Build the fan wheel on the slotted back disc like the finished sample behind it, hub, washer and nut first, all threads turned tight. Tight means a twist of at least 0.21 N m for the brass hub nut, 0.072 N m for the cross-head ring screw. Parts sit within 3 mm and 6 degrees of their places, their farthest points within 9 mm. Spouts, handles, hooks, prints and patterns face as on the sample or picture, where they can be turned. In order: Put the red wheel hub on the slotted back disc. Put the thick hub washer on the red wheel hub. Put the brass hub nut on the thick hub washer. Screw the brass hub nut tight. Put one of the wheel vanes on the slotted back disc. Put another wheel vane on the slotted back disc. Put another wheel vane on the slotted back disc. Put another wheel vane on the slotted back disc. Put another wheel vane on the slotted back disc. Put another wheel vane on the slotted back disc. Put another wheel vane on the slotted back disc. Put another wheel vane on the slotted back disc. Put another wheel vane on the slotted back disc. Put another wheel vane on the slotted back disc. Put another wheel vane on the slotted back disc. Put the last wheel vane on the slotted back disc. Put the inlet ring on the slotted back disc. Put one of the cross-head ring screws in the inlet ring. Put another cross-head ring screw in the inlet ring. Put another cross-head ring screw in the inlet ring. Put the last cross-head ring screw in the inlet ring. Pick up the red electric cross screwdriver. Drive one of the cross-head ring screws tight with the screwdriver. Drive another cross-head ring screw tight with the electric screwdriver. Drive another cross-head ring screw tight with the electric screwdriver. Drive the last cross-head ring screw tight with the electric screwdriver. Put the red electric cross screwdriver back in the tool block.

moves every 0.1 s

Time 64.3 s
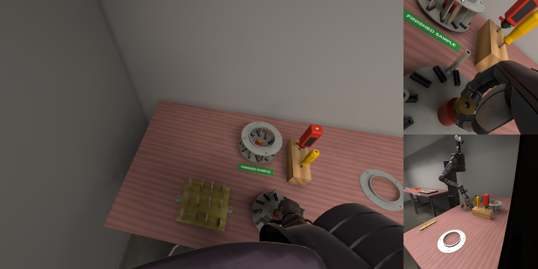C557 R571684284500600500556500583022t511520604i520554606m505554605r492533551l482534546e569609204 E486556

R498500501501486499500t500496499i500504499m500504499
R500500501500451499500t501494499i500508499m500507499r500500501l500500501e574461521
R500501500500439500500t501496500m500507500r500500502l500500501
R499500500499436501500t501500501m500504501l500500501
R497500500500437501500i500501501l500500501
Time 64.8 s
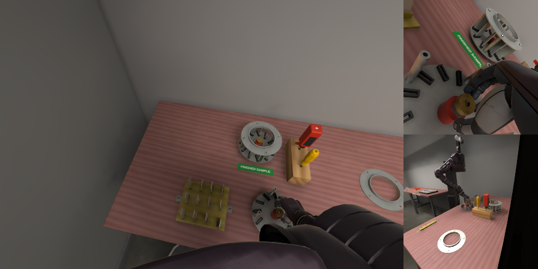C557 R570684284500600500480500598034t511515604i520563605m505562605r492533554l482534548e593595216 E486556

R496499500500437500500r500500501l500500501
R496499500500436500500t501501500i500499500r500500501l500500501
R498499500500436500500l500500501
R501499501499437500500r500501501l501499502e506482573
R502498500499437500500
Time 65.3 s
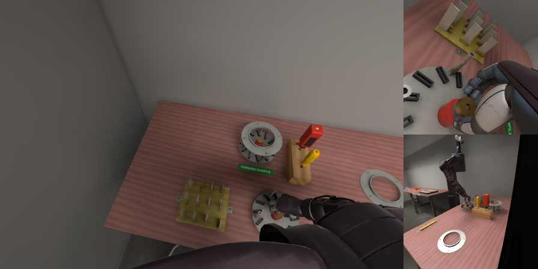C557 R569684283500600502406499533033t513516604i520562605m505562605r492534555l482533550e607581251 E486556

R502498499499436499500i500498500m500498500
R502499498499436499500i500495500m500495500
R502500499499437499500m500495500
R501500500499452499500i500495500m500495500
R500500501499476499500i500495500m500495500
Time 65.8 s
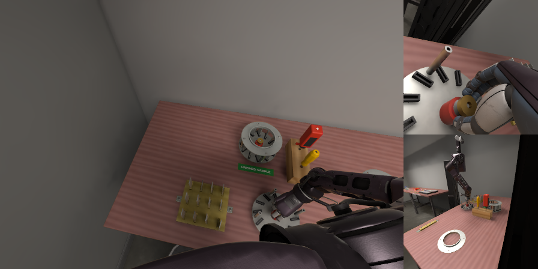C557 R570684283500600501416500445028t513517604i520557605m505558606r492534555l482533550e604584266 E486556

Ri500497500m500500499
Rt500505499i499498499m500497498l500500499
Rt501512498i499496499m500494498r500500498l500500498
Rt501519495i498492497m500490496
R499499502500503500500t502517495i499491497m500489496r500500497l501500498
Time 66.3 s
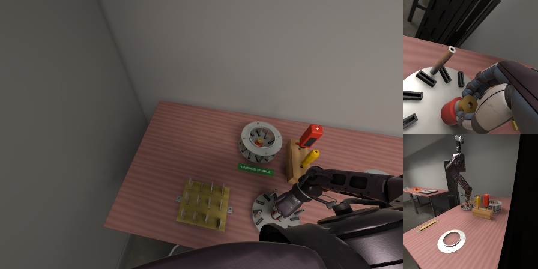C557 R570684283500600500418500443020t513523603i520554605m505557605r492534554l482533548e603585267 E486556

R498499501500523500500t501517495i499490497m500487496l501500498
R497499501501545500500r500500498
R497499501501559500500r500500498l500500498
R498499502501563500500r500500498l500500498
R498499503500562500500i498492498r500500498
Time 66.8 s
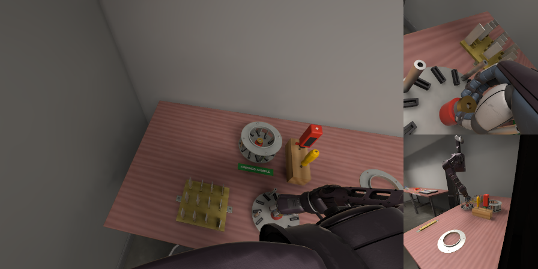C557 R569684283500600501402500518019t514522604i521553605m506556606r492534551l483533545e606580260 E486556

R498500503500563500500
R499500502500563500500t500518494r500500498l500501498
R500499502500563500500i499493498m499491496
R501499502501563500500e468534412
R502499502501563500500t500519494r499501499l500501499
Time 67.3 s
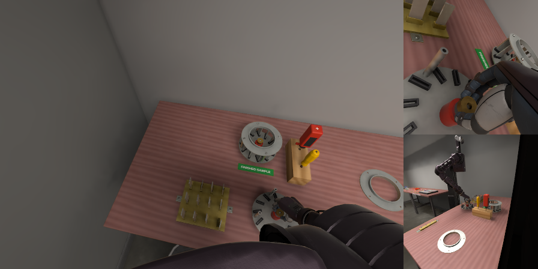C557 R569684283500600500466500594019t514522604i520552605m506555606r492534548l482534543e602588228 E486556

R502499502501563499500
R501499502500563499500t500514496i499495498m499492497
R501500501500563499500t499505499i499498499m500497499r501500500e407551459
R501500500500556500500t499499500i500501500m500501500r501499501l500499500e424540482
R501500500500517499500t499497500i500503500m500503500
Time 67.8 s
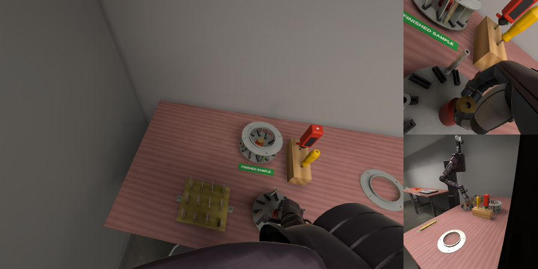C557 R571684284499600500558500581022t515521604i521555605m506557606r492534548l482534543e567610203 E486556

R500500501500473499500t499495500i500504500m500505500e547477511
R500500500500444499500t499494500i500508500m500506500r500500502l501499502
R499500500500437500500t498495500i499506500m500504500r499501504l500499504
R497500500499435501500t499498500r499500504
R495500500499435501500t499501500l500500502
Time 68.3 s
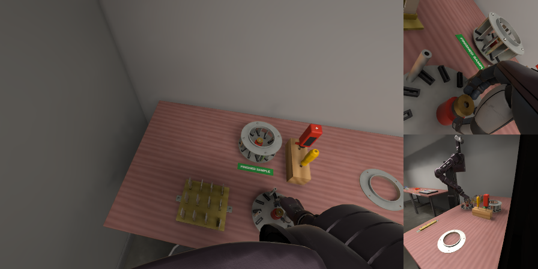C557 R570684284501600501475499597035t513515604i520562605m506562606r492534552l482532547e594594217 E486556

R496500499499436500500r500499502l500501503
R498500498500436500500r500500502
R500499498499436500500
R502498498499435500500e504483571
R504498499499436500500r500500501
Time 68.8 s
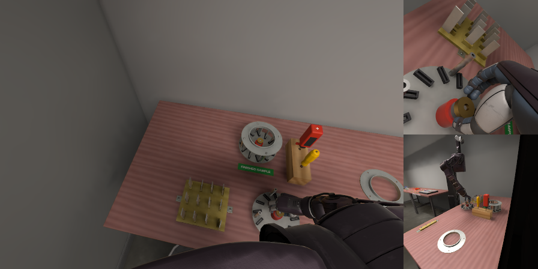C557 R569684284499600502404499527034t513515604i520562605m506562606r492534555l482533549e607581253 E486556

R503499497498436499500t499500500i500495500m500494499l501499501
R504499497498437498500
R504499497499443498500t500499500i500495500m500494500
R503499498499482499500i500495500m500495500
R501499498499525500500i500495500m500495500
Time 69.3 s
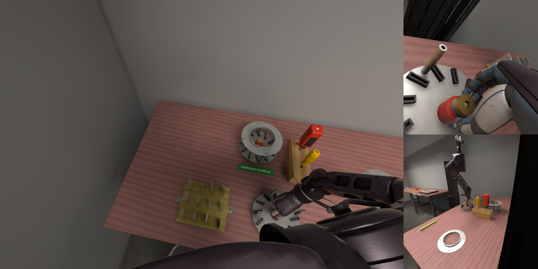C557 R570684283499600501408500460028t512515604i520556606m506555605r492533555l482533550e604583266 E486556

R501499498499554500500i500500499m500495500
R500499500499562500500t500504500i500498499m500498499
R501500501499563500500t501511499i499496499m499496498r500501498l500500498
R500501500499564500500t501518496i499492498m499493496r500500497
R500501499500563500500t502520495i499491498m499492497
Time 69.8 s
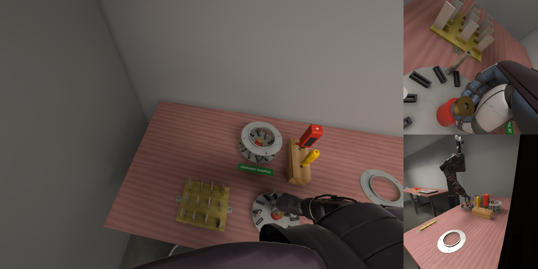C557 R569684284499600500417499556020t511519604i520552604m505551604r492534553l482533549e607581252 E486556

R500500498500563499500r500500498l501500498
R501499498500563499500t505521494i499492497m500492497r500500498e468533410
R500499498500563500500i498491497r500500498l501500498
R500500499500564500500t505519495r500500498l500500498
R499499499500564500500t504514497i498492498m500493497
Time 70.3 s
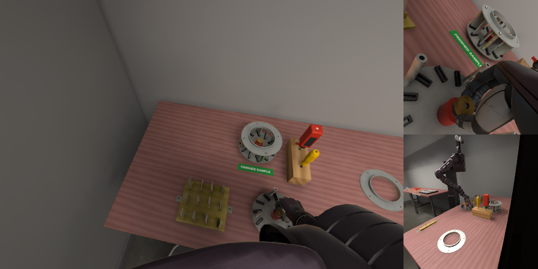C557 R570684284500600500506500600019t512520604i520553605m505552605r492533551l483533546e591597213 E486556

R499500500500564500500t501505499i500497499m500498499r500501500l500500501e408550460
R498500500500556500500t499499500i501501500m500501500r500500501e428539484
R497500500500518499500t498497500i501503500m500503500e487508500
R498500501500474499500t499495500i500504500m500504500
R500501500500445500500t501495500i500507500m500508500r500500502l500500501
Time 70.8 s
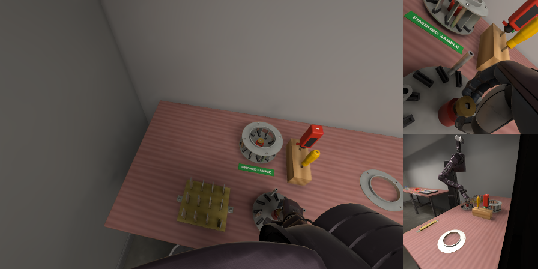C557 R571684284501600500536499593027t510516604i521557605m505556605r492533551l482533547e574607205 E486556

R500501500500437500500t502499500i499506500m500508500
R498500500500436500500m500505500l500500501
R496499500500437500500m500501500r500500502l500500501
R496499500499437501500l500500502
R497499500499437501500
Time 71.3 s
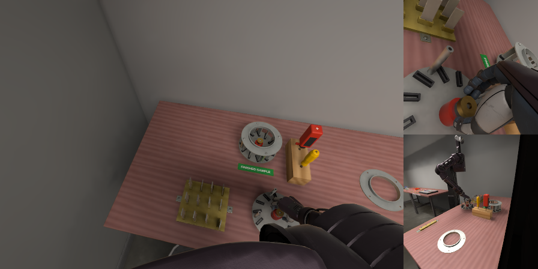C557 R569685283500600501438499578033t512516604i520562605m505562605r492533554l482533549e604587232 E486556

R500499501499436500500r500500501
R501499500500436500500e503487567
R503498500500437499500
R502499498499437499500t500504500i500495500m500495500
R502499499499437499500
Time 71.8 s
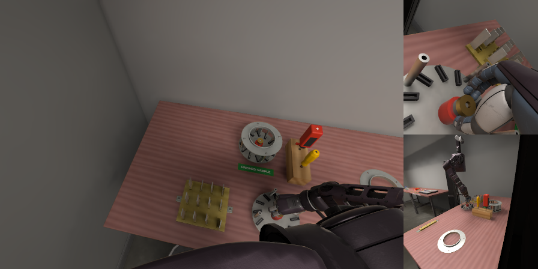C557 R570684283500600501401500486029t512518604i520560605m505560605r492533555l482533550e606581261 E486556

R501500499499440499500t500504500i500495500m500495500
R500500500499460499500t500504500i500495500m500495500
R500500501499481499500i500495500m501500500
Rt500503501i500499500
Rt500499500i500498499m500498499
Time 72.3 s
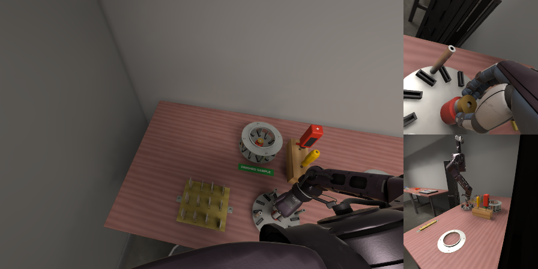C557 R571684283500600500418500443023t512522605i520557606m506559606r492533555l482533550e603585267 E486556

Rt501506499i499494499m499493498
R498500501500513500500t502514496i499490498m499490497r500500498l500500498
R497499501500535500500t503523492i498487496m499486495l501500498
R497499501501553500500t503529487i498484494m500483493r500500497
R498499501501561501500t502528488i498486494m500485493l501501498
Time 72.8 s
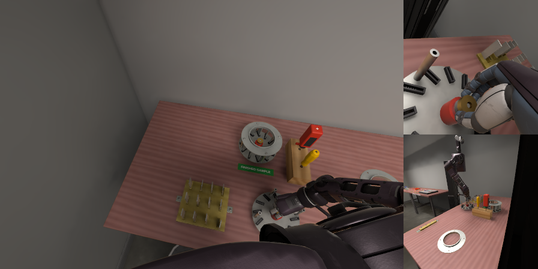C557 R570684283500600500401500487018t514524604i521553605m505556605r492533553l483533548e605582263 E486556

R498499502501563500500t501526489i498487495m500486494r500500498
R497499502500563500500t501529487i497487495m499485493r500500498l500500498
R498500503499562500500t502532485i496485494m499483492r500500498l500500498
R499499502500562500500i496486495m499484493r500500498
R500499503500563500500r500500498l500500498
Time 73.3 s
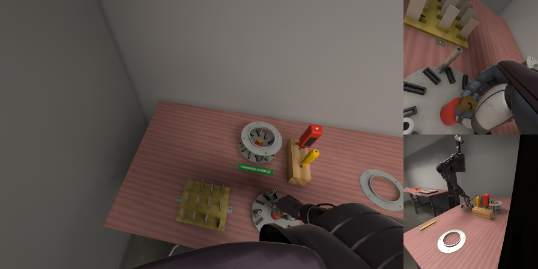C557 R569684283500600500438500579018t514523604i520553605m506555605r492533550l482533545e606584241 E486556

R501499502501564500500l500501498e460537413
R501499503501563500500t501529487i498486495m499486494r499501498
R502499503501563499500t500522491i499489496m499489495
R502499502500562499500t500512497i500494498m499494498r500501500
R502499502500563499500t500501500i499500500m500499500r501499501l500499501e410548471
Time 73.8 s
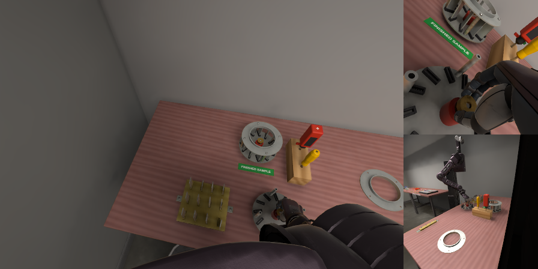C557 R570684284499600500537500593019t515523604i521554605m506556605r492534548l482534543e579604206 E486556

R501499501500537499500t499499500i499502500m500502500e453525492
R500499501500494499500t499497500i499504500m500504500
R500500501500456499500t499494499i499507499m500507499r500500501l500500501
R500501500500440500500t498494500i500507500m500505500r499500502l500500503e584453536
R498501500500435500500i500504500r499501504
